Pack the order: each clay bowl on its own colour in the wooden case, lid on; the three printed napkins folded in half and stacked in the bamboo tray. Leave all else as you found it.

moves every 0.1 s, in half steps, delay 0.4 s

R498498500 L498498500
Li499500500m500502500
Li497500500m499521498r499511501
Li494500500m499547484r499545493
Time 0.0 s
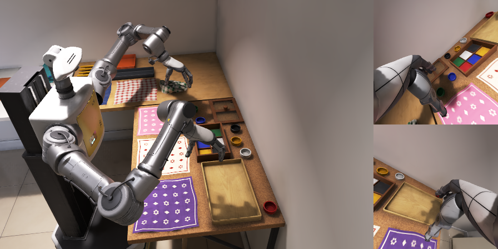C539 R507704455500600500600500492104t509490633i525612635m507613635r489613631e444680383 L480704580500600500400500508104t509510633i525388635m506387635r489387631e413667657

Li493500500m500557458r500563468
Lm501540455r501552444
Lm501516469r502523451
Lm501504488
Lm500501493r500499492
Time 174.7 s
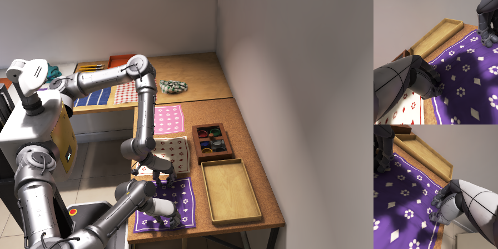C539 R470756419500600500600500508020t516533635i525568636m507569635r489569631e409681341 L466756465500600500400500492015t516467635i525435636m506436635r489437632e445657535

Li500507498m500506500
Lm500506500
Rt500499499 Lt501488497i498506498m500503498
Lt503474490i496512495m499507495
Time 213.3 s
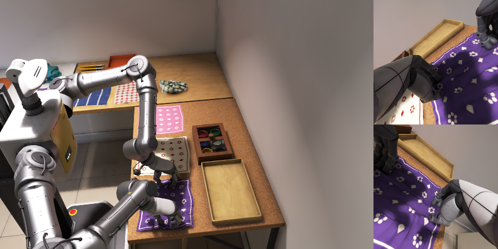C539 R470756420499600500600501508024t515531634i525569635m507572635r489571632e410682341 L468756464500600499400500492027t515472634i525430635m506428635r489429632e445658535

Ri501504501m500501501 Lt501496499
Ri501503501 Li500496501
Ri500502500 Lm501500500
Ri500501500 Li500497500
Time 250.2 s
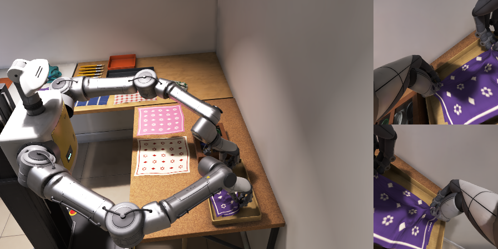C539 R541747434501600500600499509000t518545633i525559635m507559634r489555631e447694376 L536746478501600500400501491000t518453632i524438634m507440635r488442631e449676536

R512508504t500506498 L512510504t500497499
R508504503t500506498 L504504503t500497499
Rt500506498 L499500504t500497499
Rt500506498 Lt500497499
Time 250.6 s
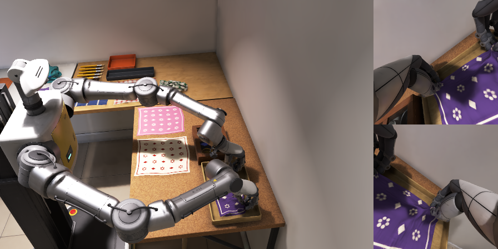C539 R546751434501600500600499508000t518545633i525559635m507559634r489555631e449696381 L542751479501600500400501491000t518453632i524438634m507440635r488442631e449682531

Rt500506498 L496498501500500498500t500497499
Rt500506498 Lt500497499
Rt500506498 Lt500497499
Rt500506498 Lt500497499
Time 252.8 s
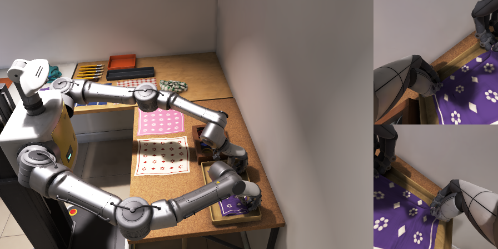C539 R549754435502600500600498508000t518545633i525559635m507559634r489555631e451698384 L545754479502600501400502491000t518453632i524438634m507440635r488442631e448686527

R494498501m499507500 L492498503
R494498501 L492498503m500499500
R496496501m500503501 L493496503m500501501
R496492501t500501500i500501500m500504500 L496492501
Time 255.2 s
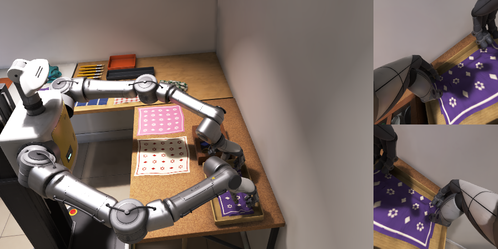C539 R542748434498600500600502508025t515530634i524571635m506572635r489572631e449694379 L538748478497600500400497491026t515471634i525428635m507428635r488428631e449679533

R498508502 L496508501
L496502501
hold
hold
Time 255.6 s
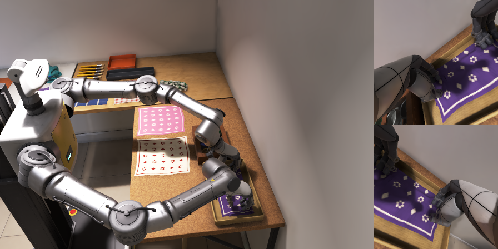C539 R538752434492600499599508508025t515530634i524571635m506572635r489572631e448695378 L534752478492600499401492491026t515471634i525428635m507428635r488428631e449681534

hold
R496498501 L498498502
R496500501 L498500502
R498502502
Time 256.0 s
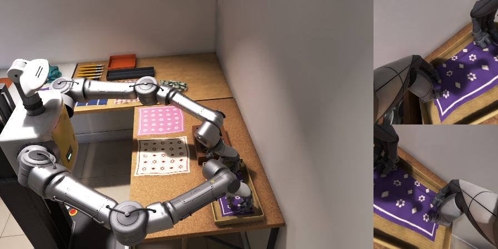C539 R538753434492600499599508508025t515530634i524571635m506572635r489572631e448696378 L534753477491600499401491491026t515471634i525428635m507428635r488428631e449682533

hold
L495498503
hold
R496498501 L496500501
R496500501
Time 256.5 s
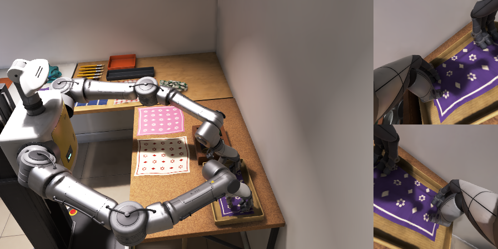C539 R538754434492600499599508508025t515530634i524571635m506572635r489572631e448696378 L534753477491600499401491491026t515471634i525428635m507428635r488428631e449682533

hold
hold
R500498502 L497498504
R500500502 L499500504
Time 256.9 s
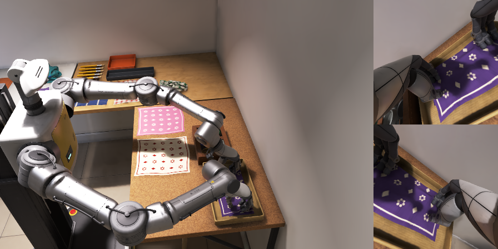C539 R538754434492600499599508508025t515530634i524571635m506572635r489572631e448696378 L534754477491600499401491491026t515471634i525428635m507428635r488428631e449682533

R502500502 L502500502
R504500501 L504498501
R506498503 L504498501
R506498503 L504500503
R504500503 L504502503
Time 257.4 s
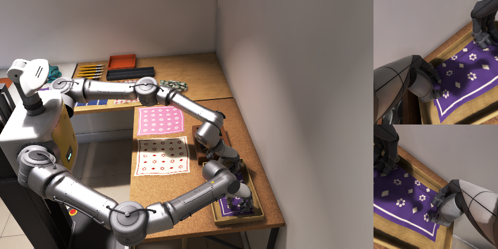C539 R538754434492600499599508509025t515530634i524571635m506572635r489572631e448696379 L534754478491600499401491491026t515471634i525428635m507428635r488428631e449682533

R504500503 L505500505
R506500503i501501501 L504500503
R506500503m501501501 L504500503
R506500503i501502501 L504502503
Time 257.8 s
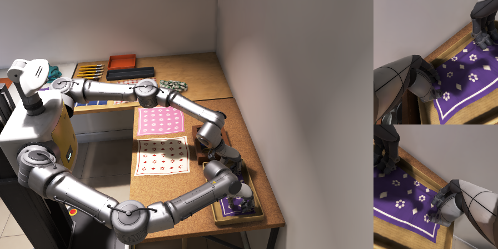C539 R540755434491600499599509508025t515530634i524571635m506571635r489572631e449697380 L536754477491600499401491491026t515471634i525428635m507428635r488428631e449684531

R506500501 L506502503
Ri500503500m500502500
R502500502i500504500 L500502502i500498501
hold
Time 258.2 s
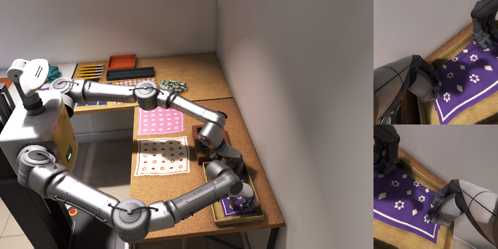C539 R541755434492600499599508509024t515530634i525570635m506571635r489572631e449697381 L537755478491600499401491492026t515471634i525429635m507428635r488428631e448685529

Ri500503501 Li500497501
Li500496501
L497502504m499499501
Li500495501
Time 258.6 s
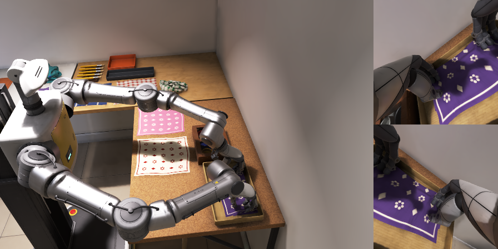C539 R542755434492600499599508508025t515530634i525571635m507572635r489572631e450697382 L539755478491600499401491491025t515471634i525430635m507429635r488428631e448686527

Rm500499500
Li500495501m500498501
R498498502 L495498503
R498494502 L495494503i501495501
R496486501 L494486501
R494478501t500502500i500498500m500499500r500499500 L490478501t500498500i500501500m501502500r500502500
R484478500t501505500i500493499m500495500r500495500 L478478501t501495500i500507500m501506500r500505500
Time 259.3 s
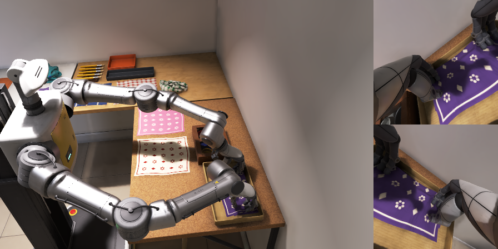C539 R542755435492600499599508509026t515530634i525572636m507572635r489572631e450697382 L539755478492600499401492492025t515471634i524429635m506429635r488428631e448686527

R476486498500500502500i500493499 L467486501500500502500t501495500m500506499
R470494498t501504500i500495500m500495500r500495500 L462494500t501495500i500507499m500505499r500504500
R470496498t500504499i500498500m500499500 L464496501t500496499
R470496498500500502500t500500501m500499500r500499500 L464496501t500499500
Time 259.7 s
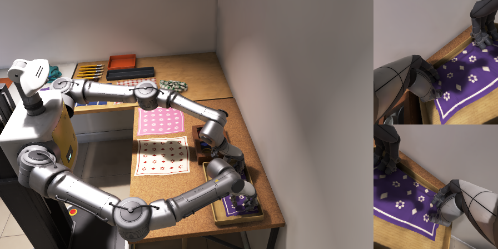C539 R542752435492600499599508508024t515531634i525572636m507571635r489571631e450696382 L538752478491600499401491491026t515470634i525426636m507429636r488429631e448684529

R470498500t500501500i500499500 L462498498500502502500t500499500
R470498498t500505498i499496499m500498499 L464498499t500495499i500503500m500501500
R470498498500500502500t500501500i500499500m500499500 L464496499500500502500t500501500i500500501m500500501
R470498498 L464496499t500502500
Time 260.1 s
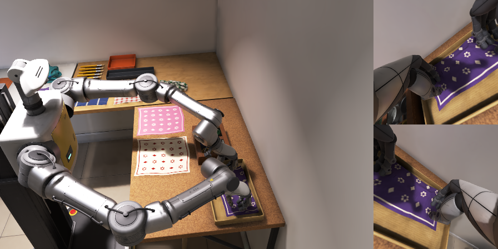C539 R536751434491600499599509508013t516536634i525566635m507566635r489566631e448694377 L531751477491600499401491491013t516463634i525434635m507435635r488434631e449679536

R470500498t499497501m500501501 L464498499500500502500i500499500
R478506499i500501500 L472506500m500500499
R486512500 L482512501
R492512503 L490514503
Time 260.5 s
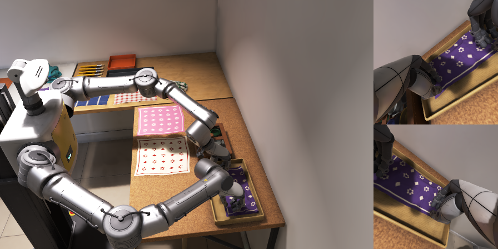C539 R530751433490599499599510508010t517538634i525564635m507565635r489566631e445694373 L523751476490600499401490492011t516462634i525435636m507435636r488434631e449675540

R496506501 L494508501
hold
R498498502 L496500501
hold
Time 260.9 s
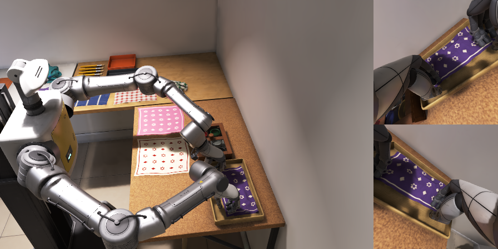C539 R526753432490599499599510508013t516536634i525565635m507565636r489566631e443694370 L518753476490599499401490492013t516464634i525435635m507435635r488434631e449674543

L498498502
hold
hold
hold
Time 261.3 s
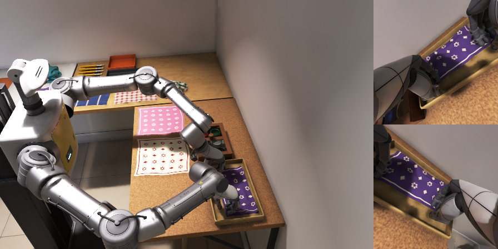C539 R526754432489599499599511508013t516536634i525565635m507565636r489566631e443694370 L518754476489599499401489492013t516464634i525435635m507435635r488434631e449674543

L498498500
hold
hold
hold
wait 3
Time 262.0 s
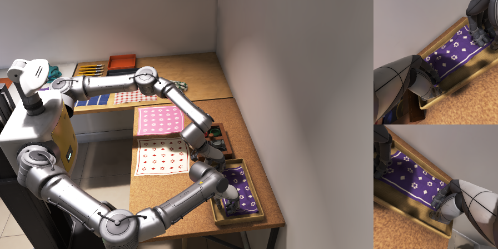C539 R526754432489599499599511508013t516536634i525565635m507565636r489566631e443694370 L518754476489599499401489492013t516464634i525435635m507435635r488434631e449675543

L498500502
hold
L498498502
hold
hold
L498498502
L498500502
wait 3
R498498502
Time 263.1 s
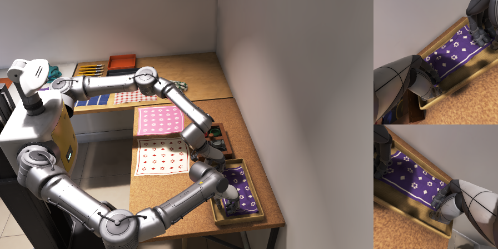C539 R526754432489599499599511508013t516536634i525565635m507565636r489566631e443694370 L518754476489599499401489492013t516464634i525435635m507435635r488434631e449675543

R500498502 L500498502
R502498502 L504498503
R504498503 L504498503
R504498503 L506498503
R504496501 L506498503
R504496501500500500500 L506496503
R506496503 L506496503
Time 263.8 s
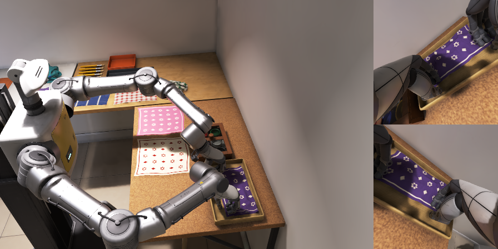C539 R526754432489599499599511508013t516536634i525565635m507565636r489566631e443694370 L519754476489599499401489492013t516464634i525435635m507435635r488434631e449675542

R506498503 L506498503
R504498503 L504498503
R502498502 L502498502
R500496502 L502498502
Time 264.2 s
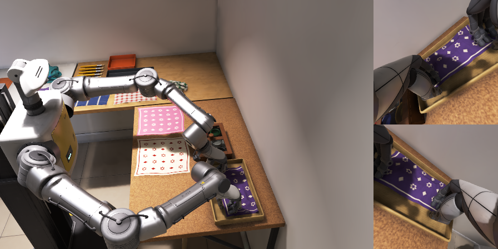C539 R528754432489599499599511508013t516536634i525565635m507565636r489566631e444695371 L520754476489599499401489492013t516464634i525435635m507435635r488434631e449676542

R500496502
hold
hold
hold
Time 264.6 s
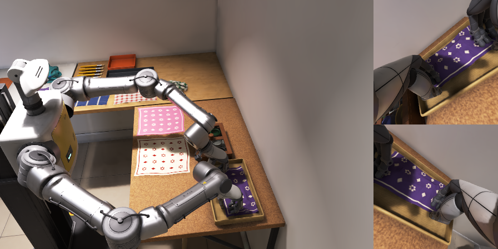C539 R529754433489599499599511508013t516536634i525565635m507565636r489566631e444695372 L522754476489599499401489492013t516464634i525435635m507435635r488434631e449677541

R496498501 L496496501
R494498501 L494496501
R492498501 L492498501
R490498501 L490498503
R488498500 L488496502
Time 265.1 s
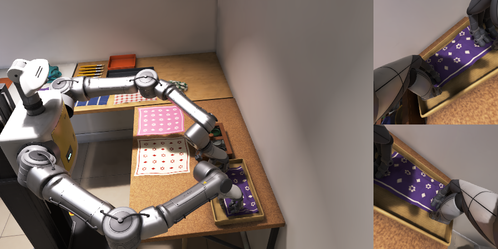C539 R529754433489599499599511508013t516536634i525565635m507565636r489566631e444695372 L522755476489599499401489492013t516464634i525435635m507435635r488434631e449677541

R488498500 L486496500
R488500500 L486498500
R490502501 L490502501
L492502501
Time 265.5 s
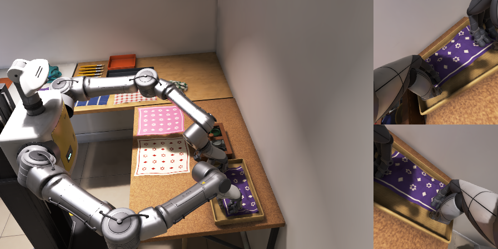C539 R528754433489599499599511508013t516536634i525565635m507565636r489566631e444695372 L521754476489599499401489492013t516464634i525435635m507435635r488434631e449676541

R496500501
hold
hold
hold
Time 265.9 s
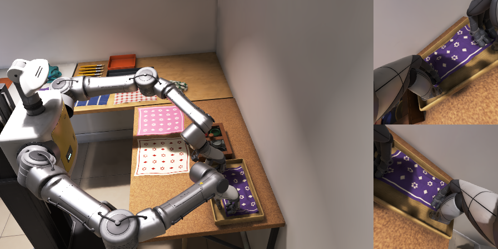C539 R526755432489599499599511508013t516536634i525565635m507565636r489566631e443695370 L519755476490599499401490492013t516464634i525435635m507435635r488434631e449675542

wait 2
Rm499500500 L498500502
R498500502
hold
L496502501
R496500501i500501501
Rm501500500 L498500502
R498502502
Li500499500
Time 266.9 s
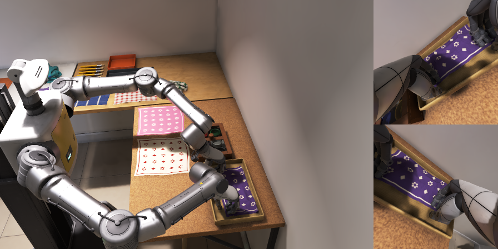C539 R526755432489599499599511508013t516536634i525565635m506565635r489566631e443695370 L518755476490599499401489492013t516464634i525435635m507435635r488434631e449675542

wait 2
Ri501501500 Li500498501
R500500502 L500500502
R502500502i501502500 L502500502
R504500503 L504500503
R504500501 L506500503
R504500501i500503501 L506500503i501497501
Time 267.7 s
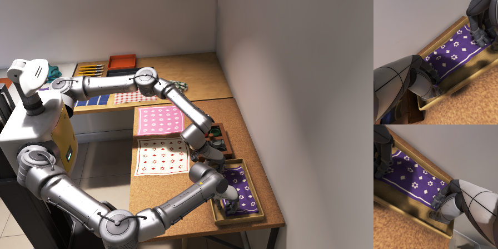C539 R526755432490599499599510508013t516536634i525564636m507565635r489566631e443695370 L518755476490599499401489492013t516464634i525436635m507435635r488434631e449675542

R506500501 L506500503
R506500503m499501500 L506500503i501496501
R506500503i500503501 L506500503
R504500503m500502500 L504500503
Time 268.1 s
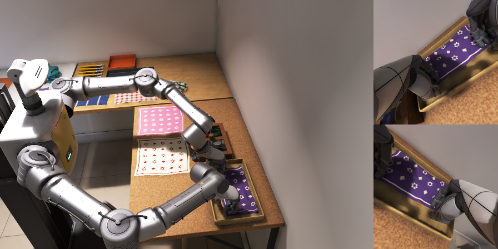C539 R527755433489599499599511508012t516536634i525564635m507564635r489566631e443695371 L519755476489599499401489492012t516464634i524436635m507435635r488434631e449676542

R504500503i500504501 L504500503i500496501
R506500503m500500501 L506500503
hold
R502500502i501504502 L502502502
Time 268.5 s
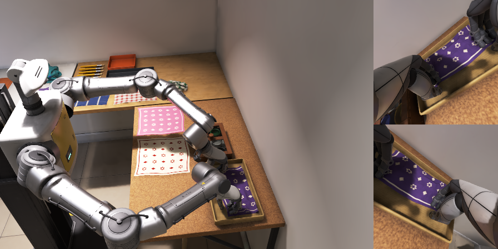C539 R528755433489599499599511508012t516536634i525564635m506565635r489566631e444695372 L521755476489599499401489492013t516464634i525436635m507435635r488434631e449677541

hold
Rm501501500
hold
Ri501505501
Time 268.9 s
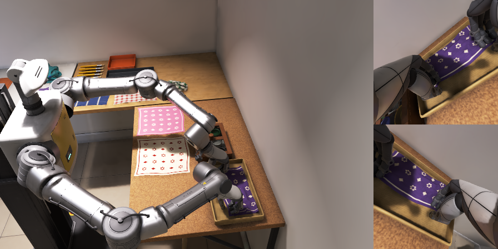C539 R529755433489599499599511508012t516536634i524564635m506565635r489566631e444695373 L522755476489599499401489492013t516464634i525435635m507435635r488434631e449677540

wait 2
R500502502
R502502502i501505501 L502500502
R506500503 L504500503
R508500501m499500500 L504502503i501497501
R506500501i501505501 L502502502
R504500503 L502500502
